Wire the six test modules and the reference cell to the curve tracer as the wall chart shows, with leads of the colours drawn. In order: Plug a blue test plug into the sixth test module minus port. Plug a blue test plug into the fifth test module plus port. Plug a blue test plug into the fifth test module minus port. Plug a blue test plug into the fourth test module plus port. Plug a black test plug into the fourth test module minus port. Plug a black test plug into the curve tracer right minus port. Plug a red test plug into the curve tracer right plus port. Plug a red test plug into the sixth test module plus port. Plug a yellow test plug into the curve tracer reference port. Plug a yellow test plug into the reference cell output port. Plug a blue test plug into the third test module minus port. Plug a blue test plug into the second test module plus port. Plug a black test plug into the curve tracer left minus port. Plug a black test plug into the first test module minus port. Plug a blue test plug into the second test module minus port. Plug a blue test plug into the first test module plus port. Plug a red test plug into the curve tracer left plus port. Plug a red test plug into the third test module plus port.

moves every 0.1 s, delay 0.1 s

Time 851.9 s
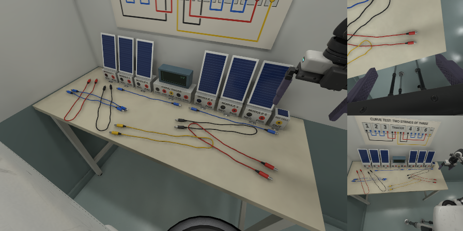C544 R583562326500600500587500451110e591535242 E529544

hold
E490495
E465482
E433466
E408454
E401451
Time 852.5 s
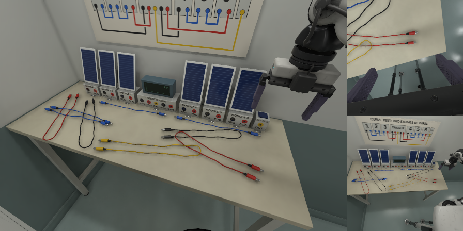C538 R562563339500600500595500470110e587537259 E517538

E417459
E448474
hold
hold
hold
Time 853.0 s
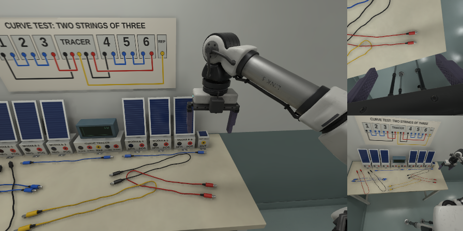C529 R529566350500600500600500499110e576539280 E500530

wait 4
R498501500500501501500
R495502500500502503500
R491504499499503505500e501502499
R487506498498504508500e502502498
R482507498498506510500e503503498
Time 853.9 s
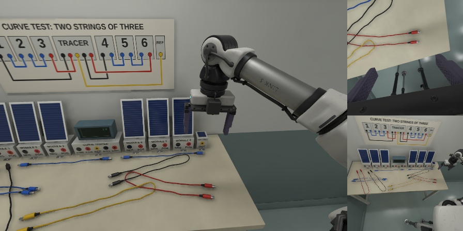C529 R526567350495600500600505496110e577540280 E500530

R478507497497509513500e504505498
R473507496496511516500e504507498
R469506495494513519500e505509497
R465503494492515521500e506510497
R462498493489517523500e506510497
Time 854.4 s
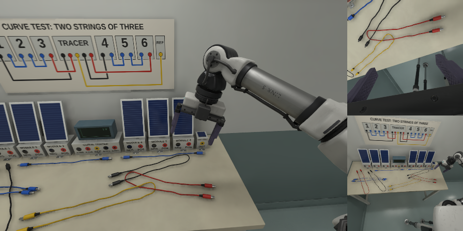C529 R513570348468594496592531476110e579543279 E500530

R459492493486519525500e506510496
R458486493483521527500e507513496
R458478494479523529500e508515495
R461470495474524531500e508515494
R465461498469525532500e509517493
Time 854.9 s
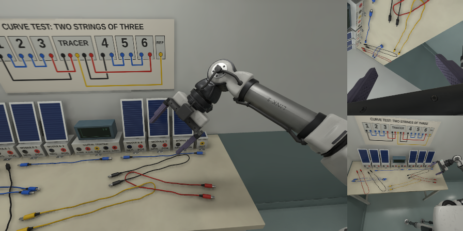C529 R492563345426567492554553434110e582549277 E500530

R471454501464525534500e509519493
R479448505460523535500e509521492
R488444510455521536500e509523492
R499443515450518537500e508522492
R510445520445515538500
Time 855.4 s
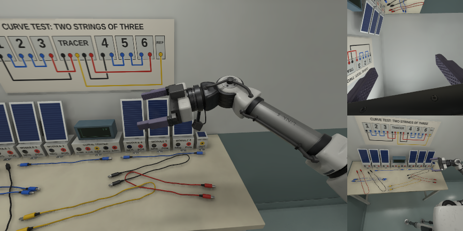C529 R480538348400508504497505400110e586558273 E500530

R519451525442512539500
R528458529441508541500
R535466530442505542500
R540474529443502542500
R542481526446499541500
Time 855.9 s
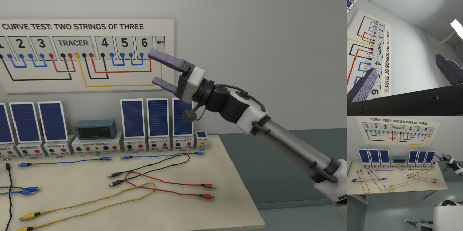C529 R493516361417460539515417446110e590570267 E500530

R543487521449497540500
R543493516452496539500
R542499511455496538500
R541507507456495537500e502521489
R538519504455495535500e502524488
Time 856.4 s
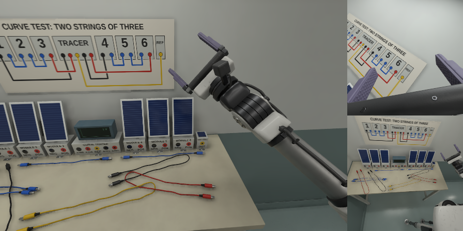C529 R515512370445460573575437522110e592578260 E500530

R530533502454495530500e501520490
R519546502454495525500e500516495
R508558503455496521500e500510497
R499567503454498516500e500504502
R494574502454501511500e499496508
